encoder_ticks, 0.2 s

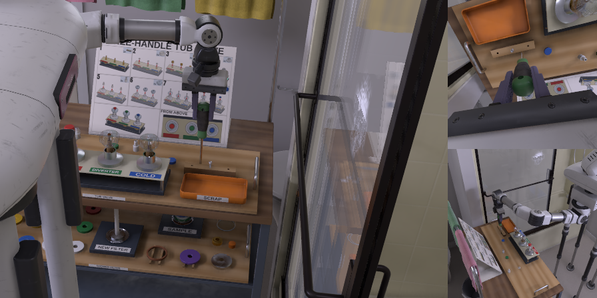R joints 7 105 93 81 74 89 102, 632 -433 1026, -1 0 -100, 16 99 0, 31. Torso joints 671. Base. Camera -644 -339 1700, 85 -10 -52, -8 -99 7
2124,3246,3110,2968,2889,3065,3212,31,671,0,0,2048

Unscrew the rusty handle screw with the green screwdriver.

2123,3257,3100,2966,2880,3077,3213,21,671,0,0,2048
